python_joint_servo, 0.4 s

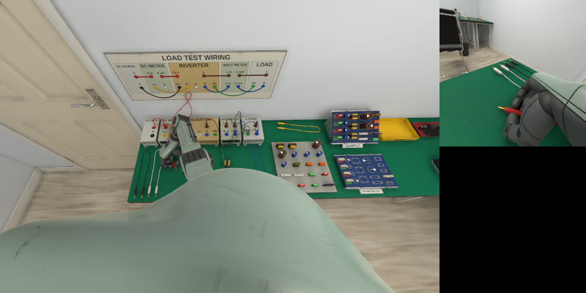R joints -36 35 36 35 -96 -89, 384 360 -2, -31 -26 -91, -63 77 -1, 4, tips 22 40 128, 24 73 131, 8 52 89, -14 49 80. Torso joints 741. Base. Head 15 61. Camera 93 17 902, 46 12 -88, 26 -97 0
arm.servo_j([-0.624, 0.614, 0.630, 0.618, -1.679, -1.562])
arm.gripper.move(0.004)
arm.move_thumb(0.022, 0.040, 0.128)
arm.move_index(0.024, 0.073, 0.131)
arm.move_middle(0.008, 0.052, 0.089)
arm.move_ring(-0.014, 0.049, 0.080)
torso.move(0.741)
base.move(0.000, 0.000, 0.000)
head.move(0.263, 1.072)

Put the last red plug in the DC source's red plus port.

arm.servo_j([-0.624, 0.614, 0.627, 0.618, -1.677, -1.562])
arm.gripper.move(0.000)
arm.move_thumb(0.023, 0.047, 0.127)
arm.move_index(0.026, 0.063, 0.129)
arm.move_ring(-0.014, 0.048, 0.079)
head.move(0.265, 1.072)
